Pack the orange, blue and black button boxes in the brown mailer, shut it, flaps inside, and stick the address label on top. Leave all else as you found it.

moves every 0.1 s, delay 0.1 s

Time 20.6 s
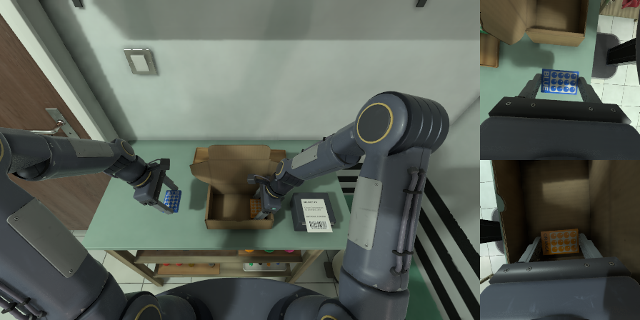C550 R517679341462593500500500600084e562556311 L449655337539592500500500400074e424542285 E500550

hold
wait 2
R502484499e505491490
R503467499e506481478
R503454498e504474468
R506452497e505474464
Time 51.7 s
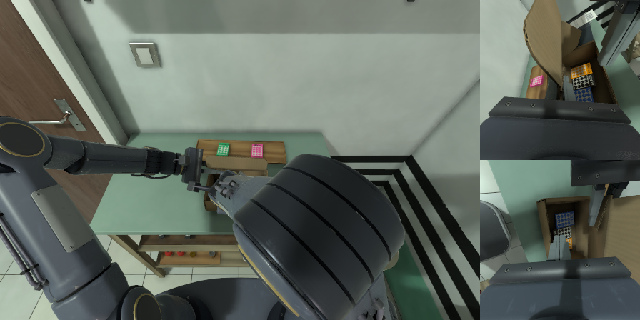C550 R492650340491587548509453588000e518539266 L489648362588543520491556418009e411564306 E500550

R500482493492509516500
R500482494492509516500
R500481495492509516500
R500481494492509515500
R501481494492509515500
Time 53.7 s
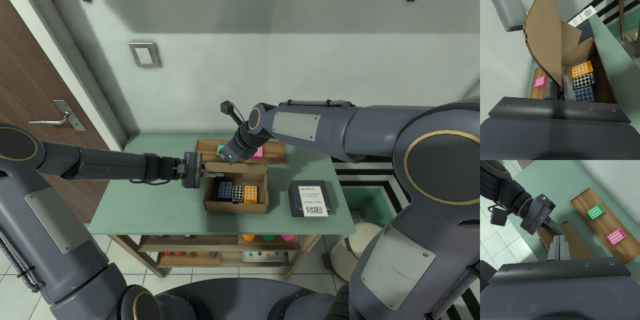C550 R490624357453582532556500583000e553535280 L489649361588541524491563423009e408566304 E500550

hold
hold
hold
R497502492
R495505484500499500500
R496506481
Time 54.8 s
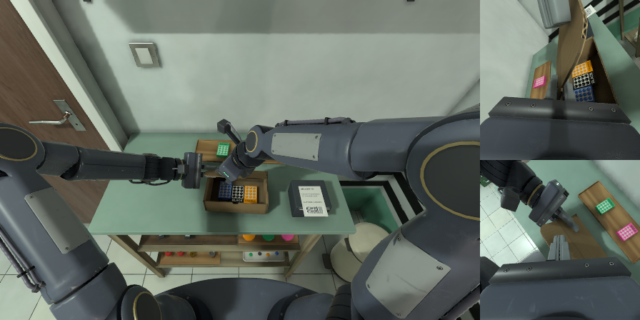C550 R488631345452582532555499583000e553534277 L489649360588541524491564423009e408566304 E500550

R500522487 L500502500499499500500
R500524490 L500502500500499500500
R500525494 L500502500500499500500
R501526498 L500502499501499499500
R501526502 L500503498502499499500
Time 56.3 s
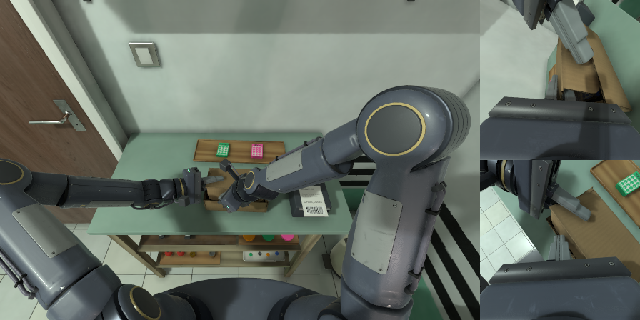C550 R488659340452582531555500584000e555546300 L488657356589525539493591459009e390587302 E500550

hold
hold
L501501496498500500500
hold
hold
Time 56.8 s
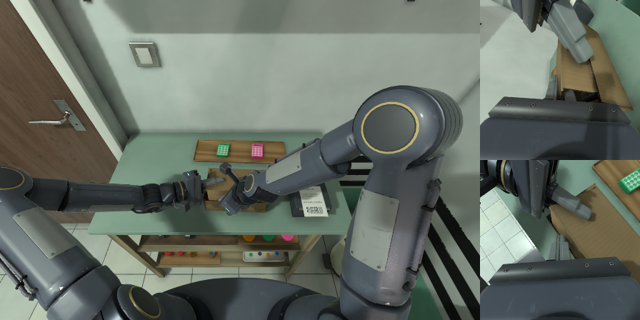C550 R488660340452582531555500584000e554546301 L488657356589523540493592461009e389589302 E500550

R502490492500500499500
R503479485500499498500
R508467491497495494500e487474455 L500501497
R514464507494491489500e484479458
R519476528493489486500e483494485
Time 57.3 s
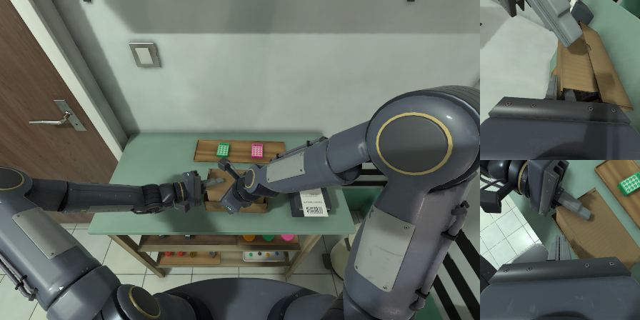C550 R490650337455585527551500586000e552540290 L488657355589523540494592461009e389589302 E500550

R521493540493490486500e482508513
R517511534495493490500e484514526
R509518519497496495500e489513523 L500502500498500500517
R504514507 L501501500
L501500500
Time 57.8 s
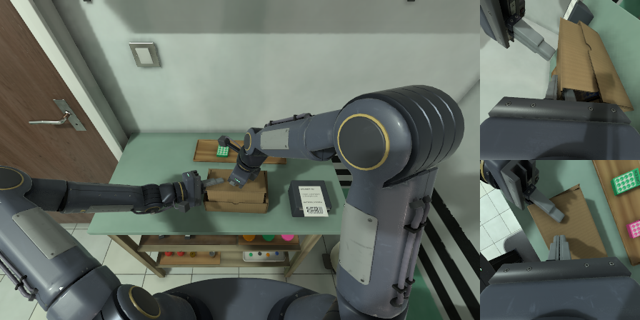C550 R497652351468594513539501592000e544542294 L488657355589523540494592461009e389589301 E500550

L501499500
L501498500
hold
hold
hold
hold
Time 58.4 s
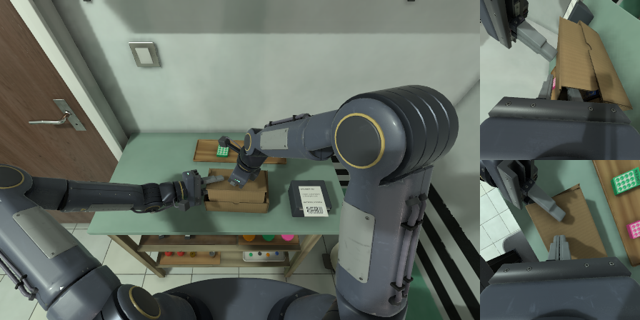C550 R497651351468594513539500592000e544542294 L488657355589524539494591459026e390588302 E500550

hold
hold
hold
R500500498
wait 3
L487497499
L473496500
L463496501
R501501499 L462496501
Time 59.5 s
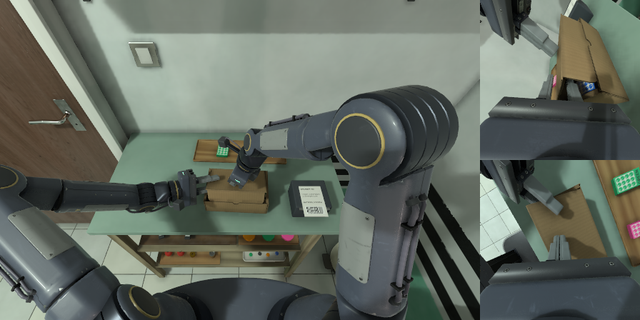C550 R497651351468594513539500592000e544542293 L483656356589524539494591459026e389585299 E500550

R501505497 L465495501498499501500
R501510495 L470495502495497503500
R501513495 L482493502490494504500
R501513496 L494491502486491505500
R501513496 L500489502484489507500
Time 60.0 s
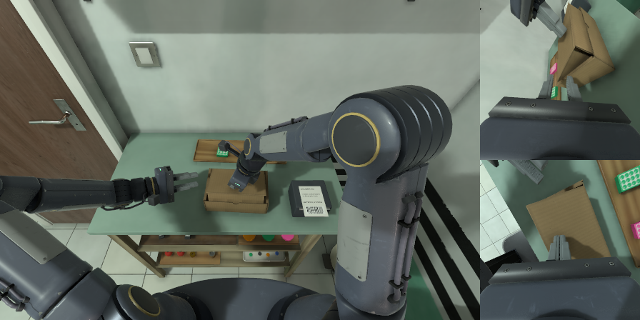C550 R497655350468594513539500592000e543543295 L466654357586530541493588452026e391574292 E500550

R501513497 L500490502484490507500
R501513497 L499490501485490506500
R501513498 L500490501485490506500
R501511499 L501491501484490507500
R501507499 L502492501484490507474
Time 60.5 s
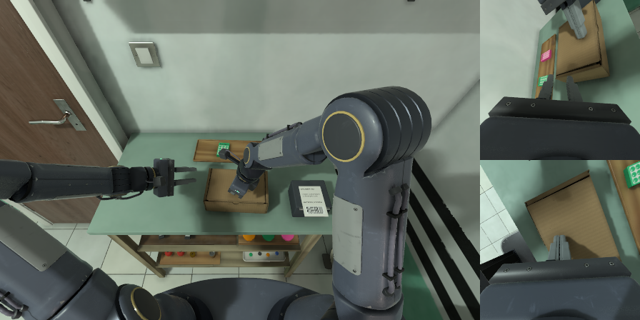C550 R497663348468594513539500592000e542546300 L465649358572554544495567426026e405554287 E500550

R501503499 L503495501484490506500
R502500499 L505497501484489506500
R504489499502498500500 L507499501485489506500
R508478500504496501500 L509500501485490507500
R514478501507491503500 L510501500484490507500
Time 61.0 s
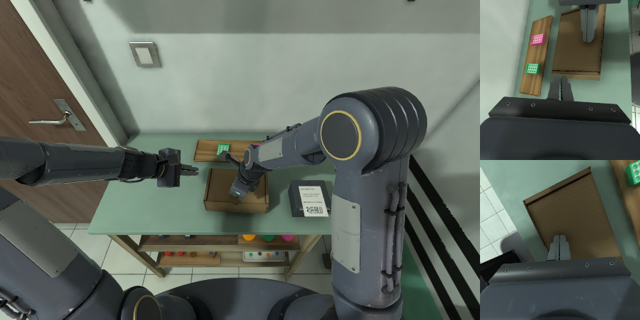C550 R498661348468594514537499593000e545544297 L467647359557573538504544410000e420545287 E500550

R520487502510487504500 L511502500484489506500
R523494504512486505500 L511504500484489506500
R523496503513486505500 L511503500484490506500
R522496503512486505500 L512502499484490506500
R522495502512485505500 L511502498484489506500
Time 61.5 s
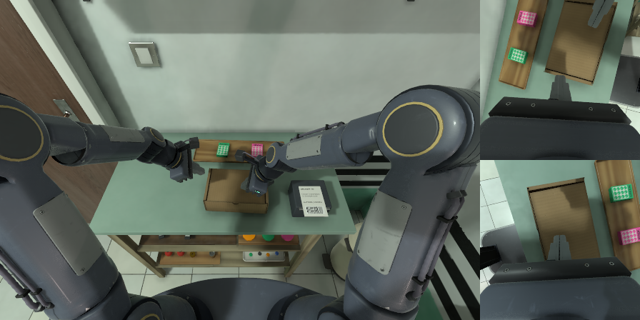C550 R507656350458588522518484597000e562544296 L472649360543586526516521403000e434542291 E500550

R522495502512485505500 L510502499486491506500
R523496502513485505500 L508502499488492505500
R523497502512485505500
R523496501512485505500 L501500499498498501500
R522495501513485505500
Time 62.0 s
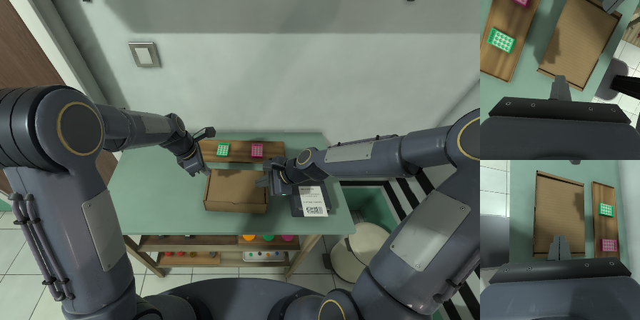C550 R519653351442577527492462592000e592553294 L476650360532594511530501405000e448542295 E500550

R523495501513485505500
R523496502512486505500
R523496501512486505500
R522496500513485505500e535529486
R522496499513486505500
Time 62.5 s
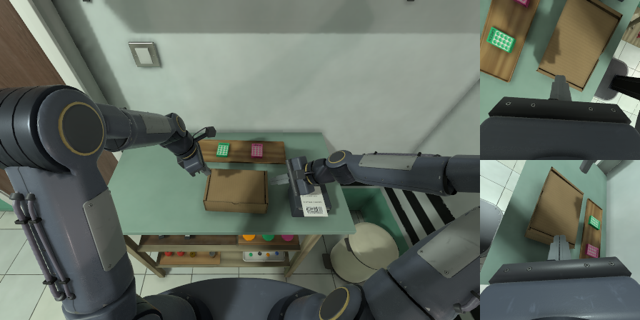C550 R531651352429565526474441576000e612566287 L476650360532594511530501405000e448542295 E500550

R525496497514487505500
R526496495514488505530
R528496491516490505500
R528497486517493505500
R529498479518498506500
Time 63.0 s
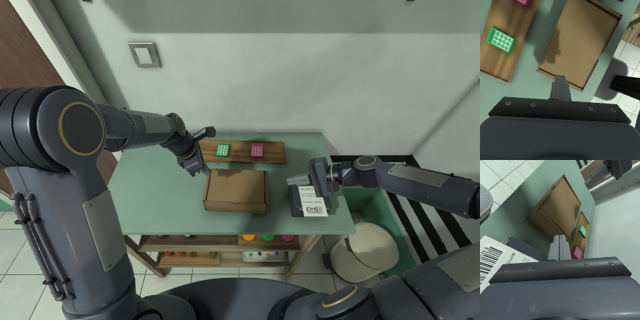C550 R545649350418551525466421551008e626580274 L476650360532594511530501405000e448542295 E500550

R528499474518502506500
R526500470517508505500
R523500469514512505500
R520501467512514505500e505534427
R518501468511515505500e497534426
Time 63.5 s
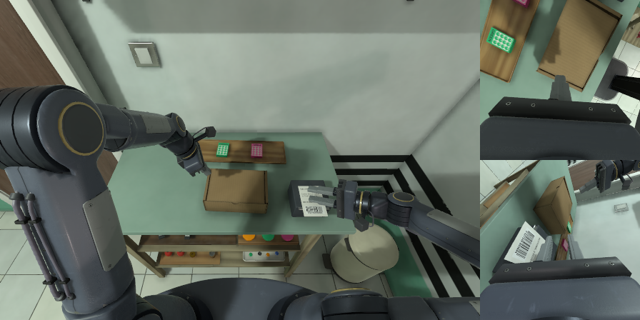C550 R559649336418533547479406528030e634595240 L476650360532594511530501405000e447542295 E500550

R518501468511516505500e487536427
R518501468511516505500
R517503469511516505500 L499499499
R514505474510515505500
R509512484510515505500e475530464
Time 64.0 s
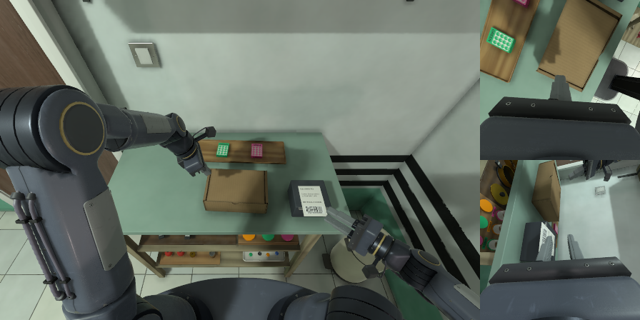C550 R568651320434514574493401512030e621615204 L476650360532594511530501405000e448543296 E500550

R505520494510515504500e487525485
R502528500507511503500e495528497
R500530502504506501500
R498519501
hold
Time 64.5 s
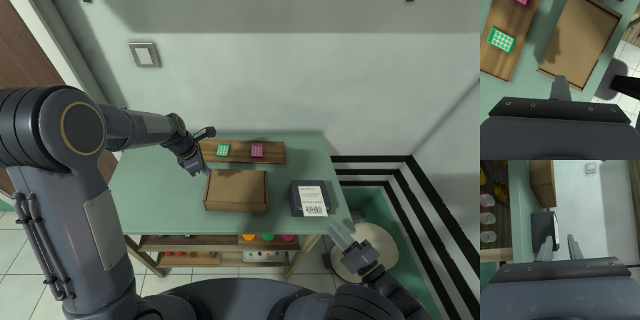C550 R571663318449499586500400500030e617629199 L476650360532594511530501405000e448543296 E500550

R499500499
R500500499500500500500
hold
hold
hold
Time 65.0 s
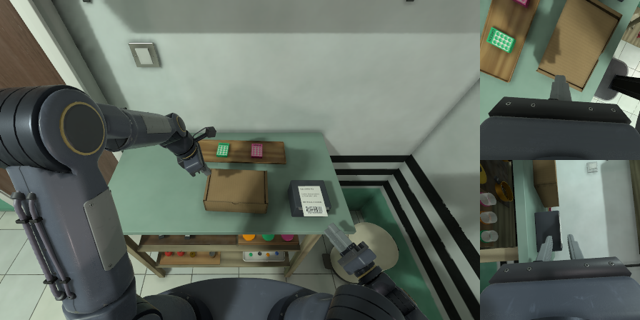C550 R570664318449500586500400500030e617629199 L476650360532594511530501405000e448543296 E500550

R499499500
R499498500 L498500499
hold
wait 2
R494500508
R488500516
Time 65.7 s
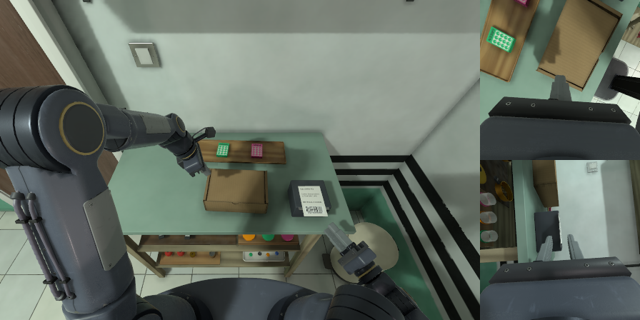C550 R570663319449500586500400500030e617630200 L475650360532594511530501405000e448543296 E500550

R486499520
R487499518
R489499517
R490499515
R494499509
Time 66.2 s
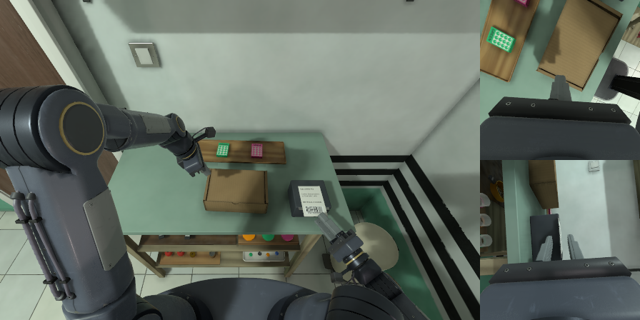C550 R565663328449500586500400500030e620639207 L475650360532594511530501405000e447543296 E500550

hold
hold
R499500499500501500470
hold
R499499499500500500500
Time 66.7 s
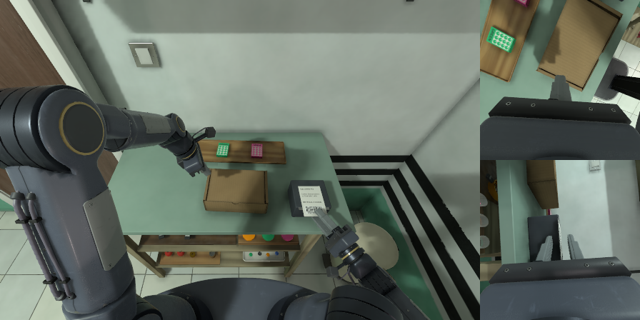C550 R563663330450500586500400500030e620642209 L475650360532594511530501405000e447543296 E500550

hold
hold
hold
hold
hold
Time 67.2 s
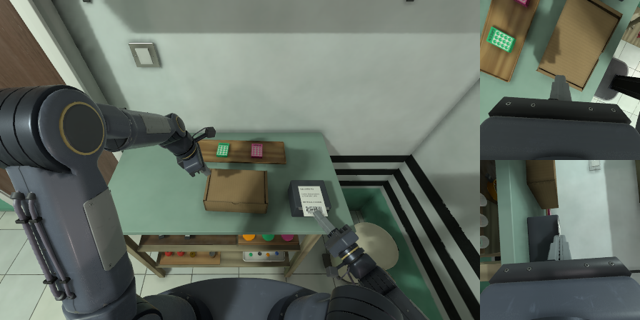C550 R563663330450500586500400500000e620642209 L475650360532594511530501405000e448543296 E500550

R500496500494500500500
R500490500490500500500
R500483500489500500500
R500478500491500500500
R498472500495499500500
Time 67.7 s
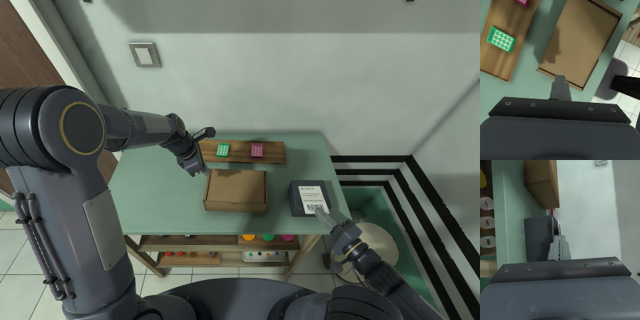C550 R563657330450512586500401514000e625630212 L475650360532594511530501405000e447543296 E500550

R495468501498498499500
R487472505499492499500
R479479509499486499500
R475489512498482498500
R473495512498481498500
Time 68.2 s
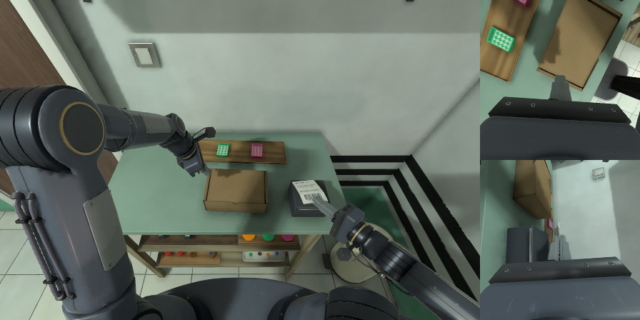C550 R557646334438516577496402517000e631615222 L475650360532594511530501405000e447543296 E500550

R474499511499481498500
R474499511499481498500 L499499499
R474499510498481498500
R474499510498481498500
R475499510498481498500
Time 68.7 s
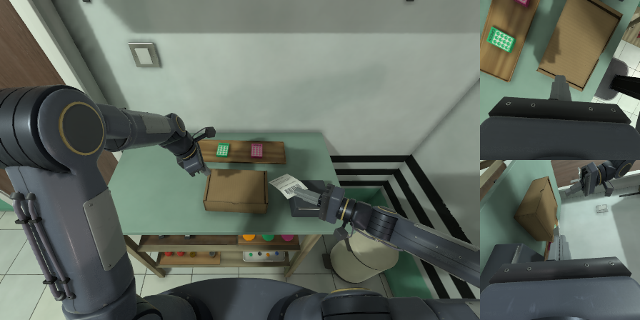C550 R542645340414521547486403518000e635596258 L475650360532594511530501405000e447543295 E500550

R475499510498481497500
R475498511498481497500
R475498511498480498500
R476499510498481498500
R477499509498481498500
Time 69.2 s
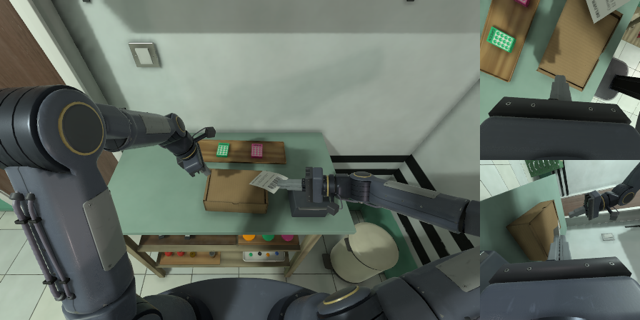C550 R530645346404526514476404514000e626589284 L475650360532594511530501405000e447542295 E500550

R477499510498481498500
R477499510498481498500
R477499510498481498500
R477498510498481497500
R477498510498481497500
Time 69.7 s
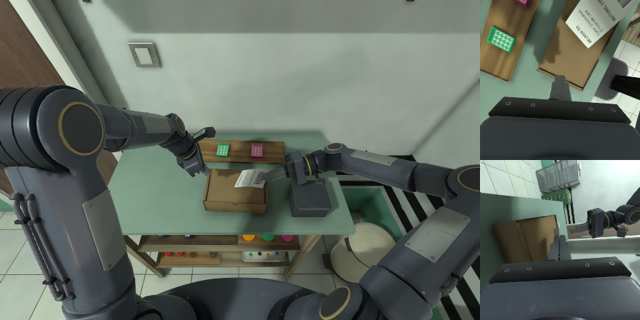C550 R518645352407529479468406508000e612591306 L475650360532594511530501405000e447542295 E500550

R478499510498481498500
R481499509498483499500
R485499507499486499500
R491499503500492499500
hold
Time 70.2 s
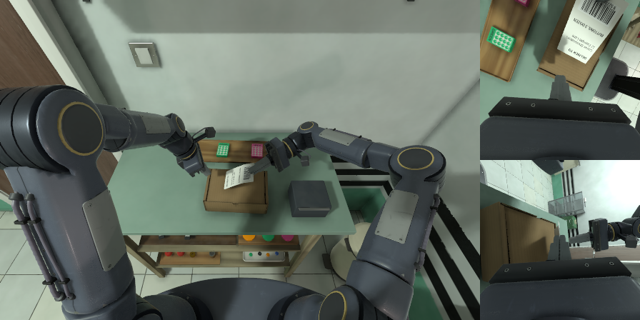C550 R510644356416531455465407502000e598596320 L476650360532594511530501405000e448542295 E500550

hold
R501499499500501500500
R500501499500501499500
R501509499500501496500
R501518499499500493500
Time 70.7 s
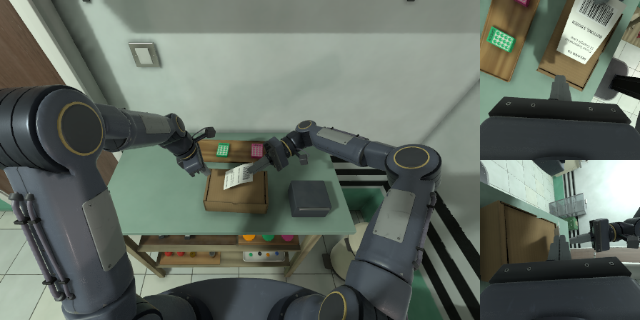C550 R510645356417532455463407502000e597596321 L476650360532594511530501405000e448542295 E500550

R502521500499500489500
R501520499499500486500 L502500499
R501515499500501485500 L512504498
R501511499500500485500 L523508497
R501509499500500485500 L532510496499501500500
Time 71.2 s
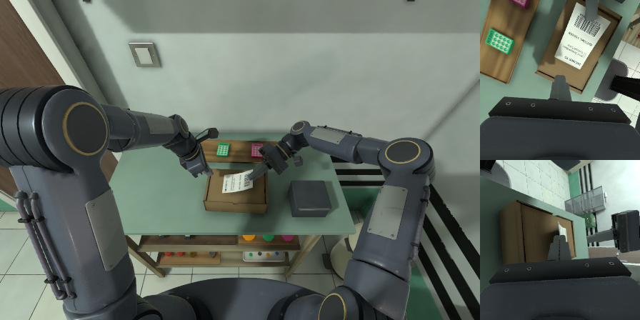C550 R511655357427551454442419504000e591591323 L481652359532594511530501405000e450543296 E500550

R500509499499500485500 L536512496
R501508499499500486500 L539513496500501499500
R501506499499500489500 L537513496
R500503499500500494500 L532513497
L525514497
